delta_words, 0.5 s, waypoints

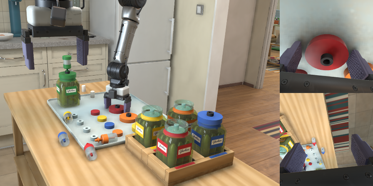R -162 139 607, 0 100 0, -87 0 -49, 94. L -82 508 1296, 0 100 0, 86 -1 -51, 94. Base. Camera 1330, 1 32 95, 100 -4 0

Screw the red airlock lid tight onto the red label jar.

R right 0 L right 0 tipaway 0 close 23
